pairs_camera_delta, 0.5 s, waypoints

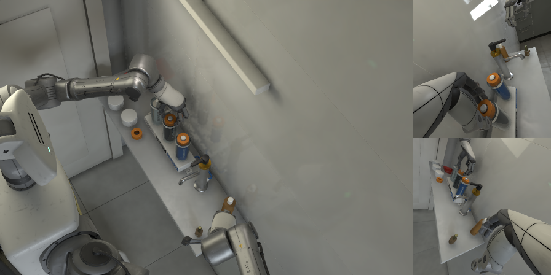R 29 291 1478, -9 50 86, 30 -81 50, 60, tips 12 13 134, 26 88 135, 7 89 135, -11 43 71. L -122 -67 1688, -9 51 86, -95 -31 8, 35, tips 14 -22 135, 26 -73 136, 7 -74 135, -11 -45 63. Base. Camera 1600, 8 -50 -86

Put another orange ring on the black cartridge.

R: position x=+0 y=+0 z=+0 grip=+1 thumb thumb_x=+0 thumb_y=+0 thumb_z=+0 index index_x=+0 index_y=+0 index_z=+0 middle middle_x=+0 middle_y=+0 middle_z=+0 ring ring_x=+0 ring_y=+0 ring_z=+0 | L: position x=-1 y=-2 z=-4 rotation rx=-0.1 ry=+0.2 rz=+0.5 grip=+3 thumb thumb_x=+0 thumb_y=+1 thumb_z=+0 index index_x=+0 index_y=-2 index_z=+0 middle middle_x=+0 middle_y=-2 middle_z=+0 ring ring_x=+0 ring_y=+0 ring_z=+0 | base forward=+0 left=+0 turn_left=+0.0
